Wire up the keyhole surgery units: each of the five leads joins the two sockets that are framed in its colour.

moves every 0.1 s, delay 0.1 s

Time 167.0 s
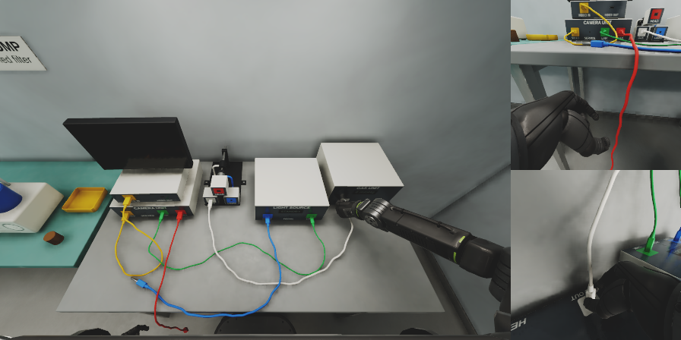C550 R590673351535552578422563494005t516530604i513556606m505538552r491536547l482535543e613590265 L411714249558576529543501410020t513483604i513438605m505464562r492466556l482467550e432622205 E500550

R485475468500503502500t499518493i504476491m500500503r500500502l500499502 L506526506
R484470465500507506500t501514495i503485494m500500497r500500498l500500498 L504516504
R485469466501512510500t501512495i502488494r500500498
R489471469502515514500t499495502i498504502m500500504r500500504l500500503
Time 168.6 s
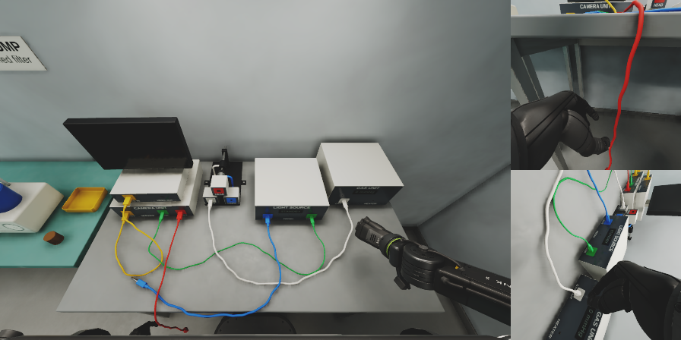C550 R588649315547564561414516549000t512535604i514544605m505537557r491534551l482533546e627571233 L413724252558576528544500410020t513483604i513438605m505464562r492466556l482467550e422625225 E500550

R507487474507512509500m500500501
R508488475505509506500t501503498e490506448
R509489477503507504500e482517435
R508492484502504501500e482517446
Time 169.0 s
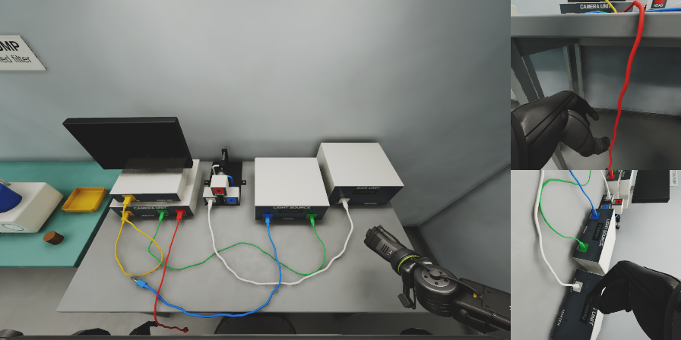C550 R590644307548565559421502561000t512535604i515544605m505537557r492535550l482534546e627567224 L413724252558576528544500410020t513483604i513438605m505464562r492466556l482467550e421624225 E500550

Ri500497499e487511468
hold
R500500500
hold
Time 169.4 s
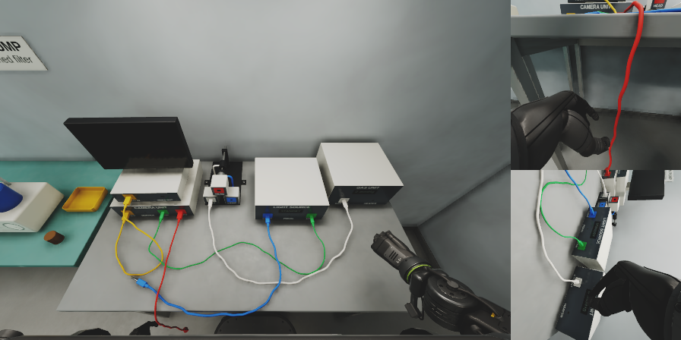C550 R592642303549564559423500564000t512534603i514543605m505537557r492535550l482534546e623571212 L413724252558576528544500410020t513483604i513438605m505464562r492466556l482467550e421624226 E500550

hold
R500502499 L500501500e503502497
R500506499e500506500 L500506500e503507497
R500514500e500514500 L500514500e502514498
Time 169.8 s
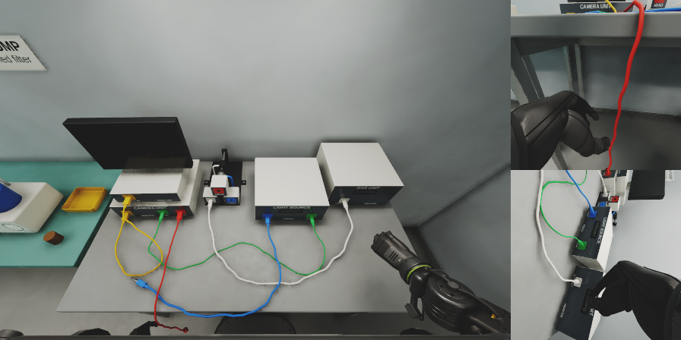C550 R592642303549564559423500564000t512534603i514544605m505537557r492535550l482534546e622572211 L413724252558576528544500410020t513483604i513438605m505464562r492466556l482467550e421624226 E500550

R500523500e500522501 L499523500e499521502
R499531501e499530500 L499531500e498527504
R499535500i501497499e499534500 L499536500e499530504
R499534500e499534500 L499537500e500530502
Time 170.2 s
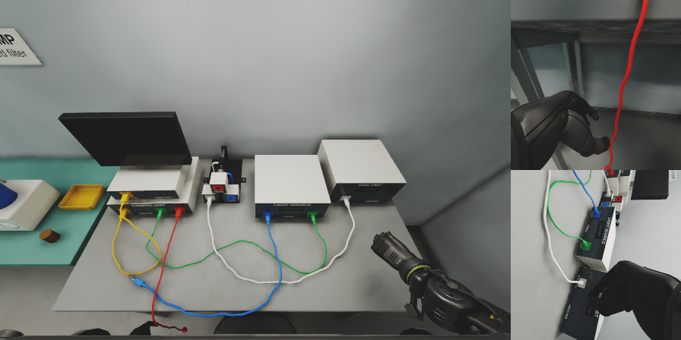C550 R592643303549564559423500564000t512534603i514544605m505537557r492535550l482534546e622572211 L413724252558577528544500410020t513483604i513438605m505464562r492466556l482467550e421625226 E500550

R500533500e499533500 L499535500e501530501
R500530500e500530500 L499533500e500530500
R500531500e500531500 L499533500e500530500
R499529500e500530500 L499533500e500530500
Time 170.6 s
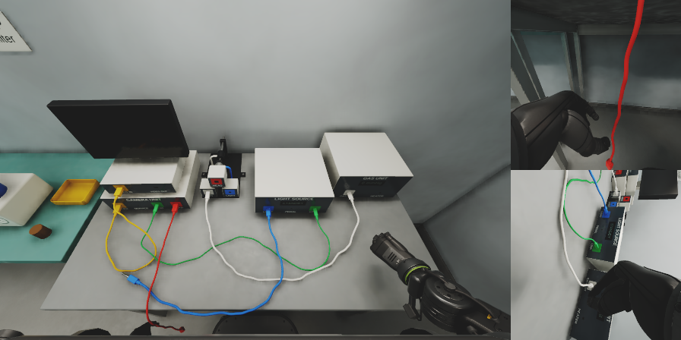C550 R592644303549564559423500564000t512534603i515543605m505537557r492535550l482534546e622573211 L413725252557577527544499410020t513483604i513438605m505464562r492466556l482467550e421625226 E500550

R499530500e500530500 L499533500e500530500
R499529500e500530500 L499532499e500530500
R500526500e501527501 L499529499e500530499
R500520500e502521501 L499522499e502526495
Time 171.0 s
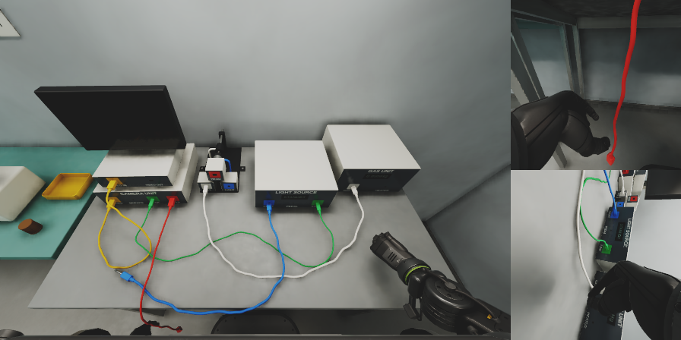C550 R592644303549564559423500564000t512534603i515543605m505537557r492535550l482534546e622573211 L413725252557577527544499410020t513483604i513438605m505464562r492466556l482467550e421625226 E500550

Re501512501 L499514500e502516496
L499506500e502507497
Le500501499
hold
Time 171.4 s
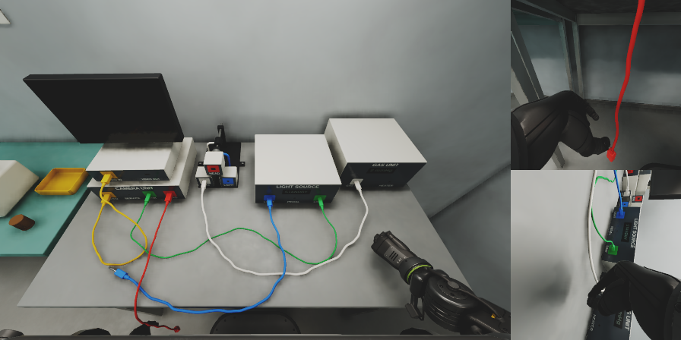C550 R592642303549564559423500564000t512534603i515543605m505537557r492535550l482534546e623571211 L413724252558576528544500410020t513483604i513438605m505464562r492466556l482467550e422625225 E500550

hold
hold
hold
L506502501t500496500i500504500
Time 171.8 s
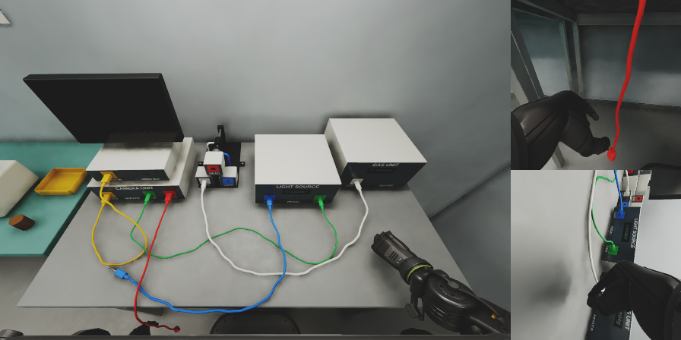C550 R592642303549564559423500564000t512534603i515543605m505537557r492535550l482534546e623572211 L413724252558576528544500410020t513483604i513438605m505464562r492466556l482467550e422624225 E500550

L511503502
L516504504t500499500i500501500
L517504505500500501500t500497500i500503500r500500499
L517504506t500500501i500501500r500499500
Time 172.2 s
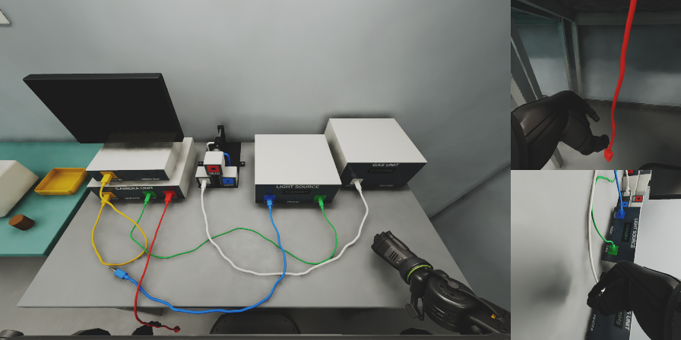C550 R592642303549564559423500564000t512534603i515543605m505537557r492535550l482534546e623572211 L416725253558576528544500410015t513480604i513441605m505464562r492466556l482467550e424625224 E500550

L515503506t500498500i500503500r500499500
Lt501492498i501508498m500500498r500500499l500500498
Lt500497500i500501500m500499500r500501500l501500500
R499500500 L501500501t499502501i499497501m500500501
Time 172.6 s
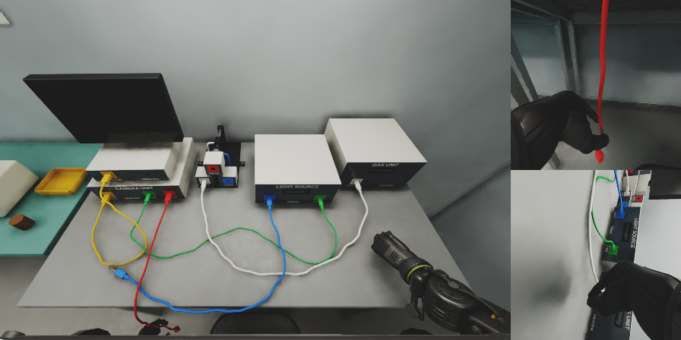C550 R592642303549564559423500564000t512534603i515543605m505537557r492535550l482534546e622572211 L420726254557577528544500410010t513477604i513445605m505464562r492466555l482467550e430626220 E500550

Lt499502501i499498501r500500501l500500501
Lt500497500i500503500
Lt500495500i500505500
Lt500495500i500504500
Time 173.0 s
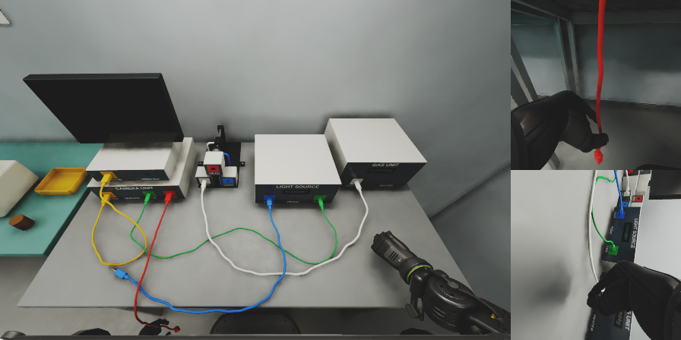C550 R592642303549564559423500564000t512534603i515543605m505537557r492535550l482534546e623572211 L421726255557577528544500410010t513476604i513445605m505464562r492466556l482467550e431626220 E500550

Lt500496500i500504500
Lt500496500i501505500
Lt500496500i501505500
Lt500496500i501505500
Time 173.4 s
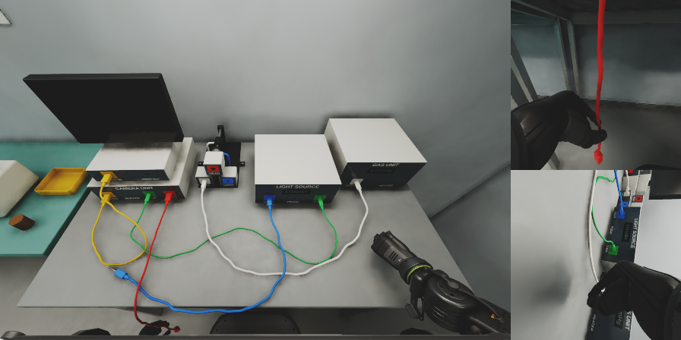C550 R592643303549564559423500564000t512534603i515543605m505537557r492535550l482534546e622572211 L421726255557577528544500410001t513471604i513450605m505464563r492466556l482467550e431626219 E500550

Lt500495500i501505500
Lt500494500i501505500
Lt500493500i501506499
Lt500491499i501507498
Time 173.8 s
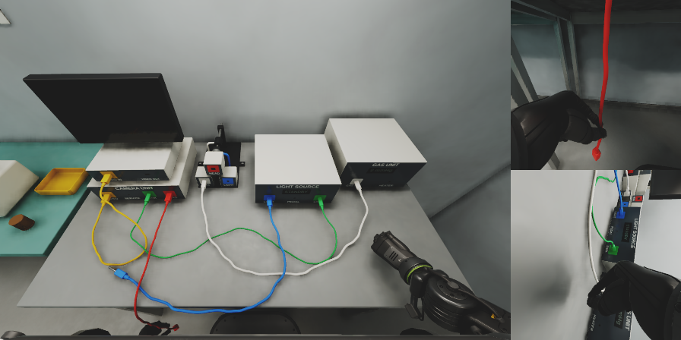C550 R592643303549564559423500564000t512534603i515543605m505537557r492535550l482534546e622572211 L421726255557577528544500410000t513469606i514454606m505464563r492466556l482467550e431626220 E500550

Lt500491497i501508497
Lt501484495i502516494m500500498r500500498l500500498
Lt501479492i503522491m500500497l501500498
Lr500500497
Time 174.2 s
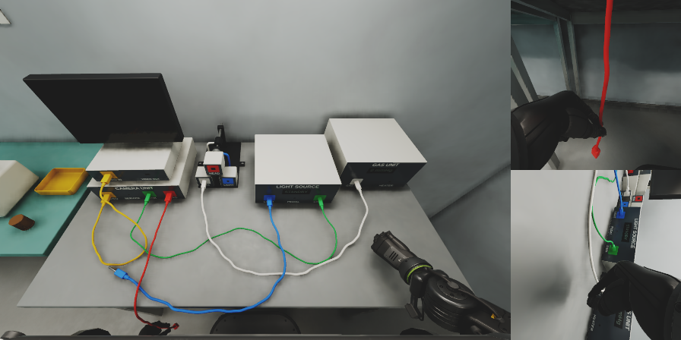C550 R592643303549564559423500564000t512534603i515543605m505537557r492535550l482534546e622572211 L421726255557577528544500410000t513467606i515453607m505464562r492466555l482467550e431626220 E500550

Lt501479492m500500497l501499498
Lr500500498l501500498
Lm500500497r500500498l500500498
Lr500500498l500500498
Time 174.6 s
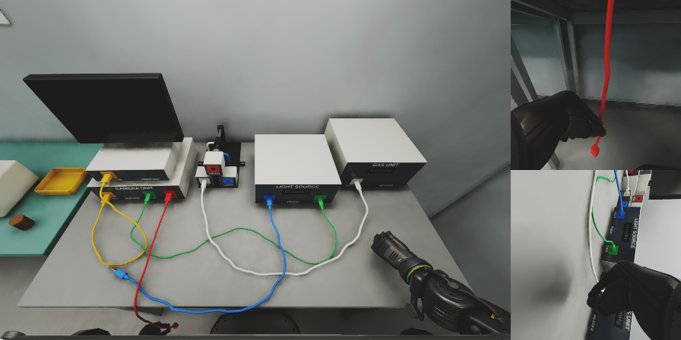C550 R592643303549564559423500564000t512534603i515543605m505537557r492535550l482534546e622572211 L421726255557577528544500410000t512466606i514453606m505464558r492466552l483467547e431626220 E500550

Lm500500497r500500498l500500498
Lr500500498
Lm500500498r500500498l500499498
Lm500499498r500499498
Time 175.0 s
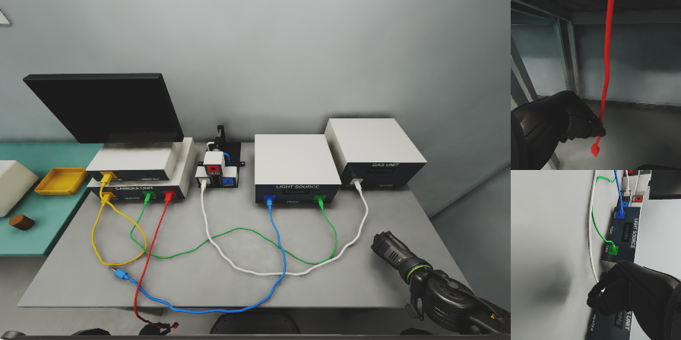C550 R592643303549564559423500564000t512534603i515543605m505537557r492535550l482534546e622572211 L421726255557577528544500410000t512466606i514453606m506464555r492466550l482467545e431626220 E500550

hold
Ll500499499
R499498500 L500498500m500499499r499499499e501499502
R499493500e500493500 L500493500e501494502
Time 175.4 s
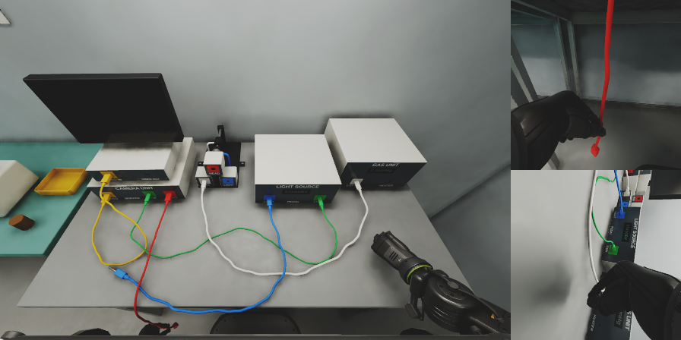C550 R592643303549564559423500564000t512534603i515543605m505537557r492535550l482534546e622572211 L421726255557577528544500410000t512466606i514453606m506463553r492466548l482466543e431626220 E500550

R499485500e500486500 L500486500r500499499e501486502
R500477500e500477500 L500477500r500499499e503479497
R500469500e500472498 L500469500e508473489
R500466500e498471496 L500466500e509470486
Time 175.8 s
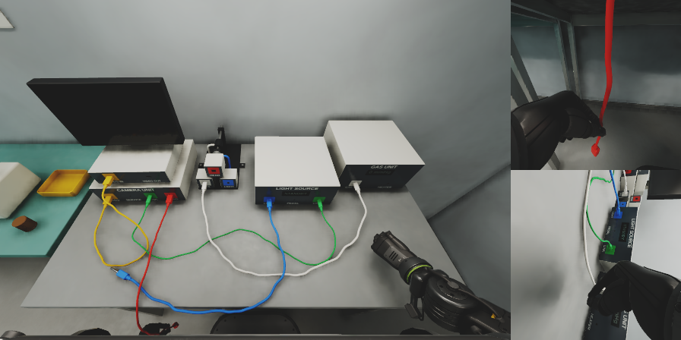C550 R592642303549564559423500564000t512534603i515543605m505537557r492535550l482534546e623572211 L421726255557577528544500410000t512466606i514453606m505462552r492465547l482465543e431626219 E500550

R500468500e499472497 L500468500e506470491
R499471500e499473498 L500470500e502472497
R499471500e499473498 L499471500e501472498
R499471501e499473499 L499471500e501472499
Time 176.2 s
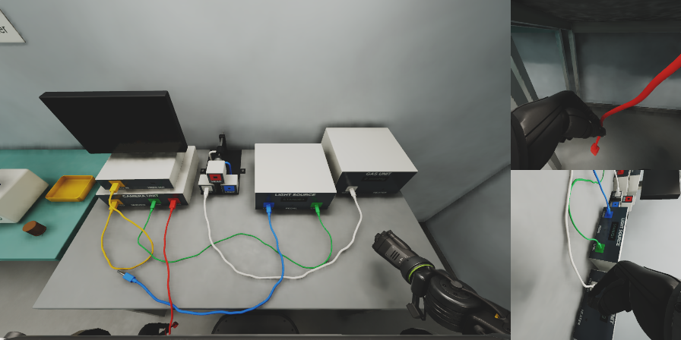C550 R592641303549564559423500564000t512534603i515543605m505537557r492535550l482534546e622571210 L421724255557577528544500410000t512466606i514453606m505462552r492464547l482465543e434626216 E500550

R500471500e499472499 L500471500e501472499
R500472500e500471501 L500472500e499472501
R500472500e501471501 L500473500e498472502
R499473500e501472502 L499473500e498472503
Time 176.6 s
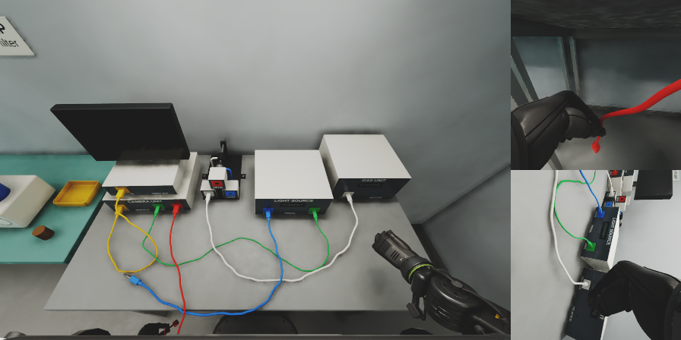C550 R592641303549564559423500564000t512534603i515543605m505537557r492535550l482534546e622571210 L421724255557577528544500410000t512466606i514453606m505462552r492464547l482465543e434626216 E500550

R499476500e502472504 L499476500e494473510
R499482500e501478504 L499482500e490478515
Re500487503 Le491486513
hold
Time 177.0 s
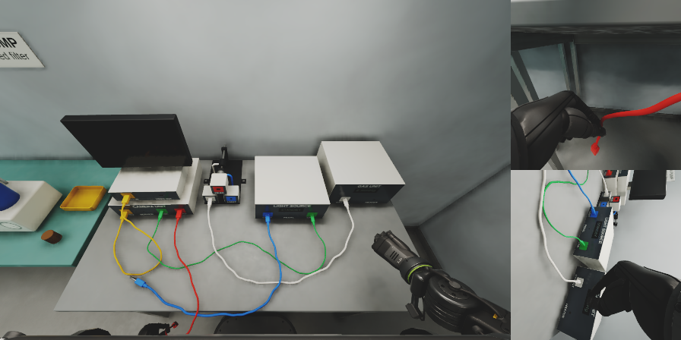C550 R592642303549564559423500564000t512534603i515543605m505537557r492535550l482534546e622571211 L421725255557577528544501410000t512466606i514453606m505462552r492464547l482465543e432626218 E500550

hold
R500499500
hold
hold
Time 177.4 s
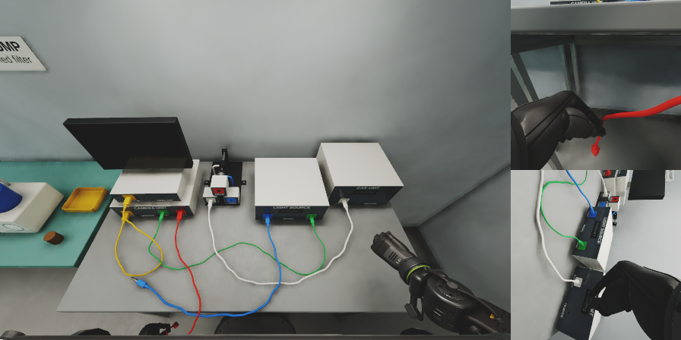C550 R592643303549564559423500564000t512534603i515543605m505537557r492535550l482534546e622572211 L421726255557577528544500410000t512466606i514453606m505462552r492464547l482465543e431626220 E500550

hold
hold
hold
hold
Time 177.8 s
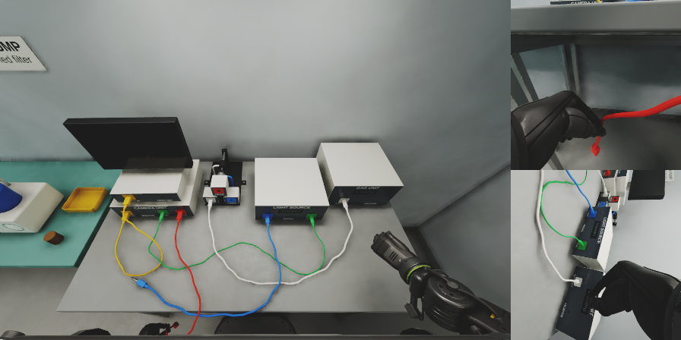C550 R592643303549564559423500564000t512534603i515543605m505537557r492535550l482534546e623572211 L421726255557577528544500410000t512466606i514453606m505462552r492464547l482465543e431626220 E500550

hold
hold
hold
hold
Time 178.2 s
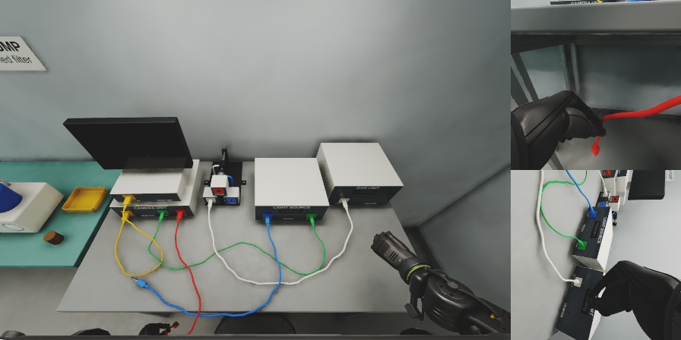C550 R592643303549564559423500564000t512534603i515543605m505537557r492535550l482534546e622572211 L421726255557577528544500410000t512466606i514453606m505462552r492464547l482465543e431626220 E500550

L499492498
L498484495
L497471491
L497461488500501499500
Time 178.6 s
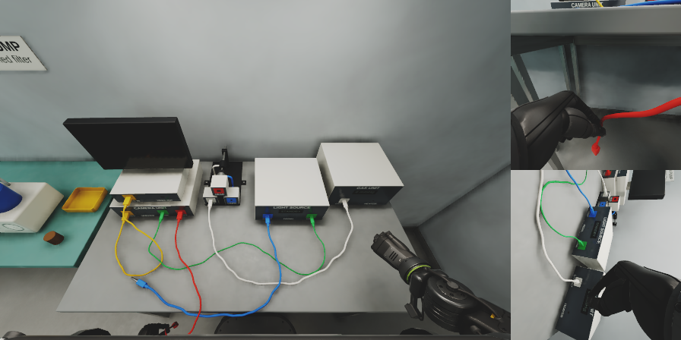C550 R592643303549564559423501564000t512534603i515543605m505537557r492535550l482534546e623572211 L420724254557577528544500410000t512466606i514453606m505462552r492464547l482465543e434626215 E500550

L496449487501501498500
L495441486501502497500e507468440
L494434488502503493500e491461442
L494431489503504489500e480459449
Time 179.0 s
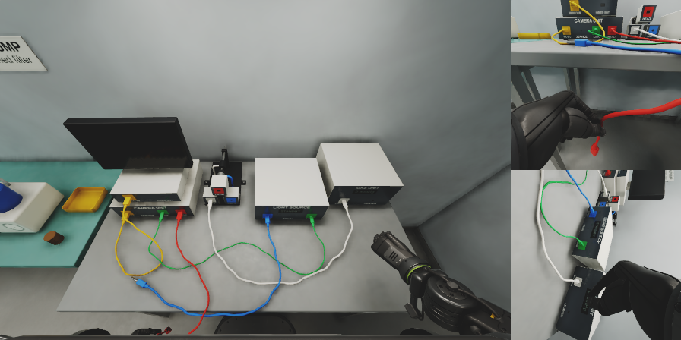C550 R592643303549564559423500564000t512534603i515543605m505537557r492535550l482534546e622572211 L419710250558577527542499409000t512466606i514453606m505462552r492464547l482465543e440619197 E500550

L494430493504506484500e474462461
L495431497504507480500
L496434502505508478500
L497438507505509477500
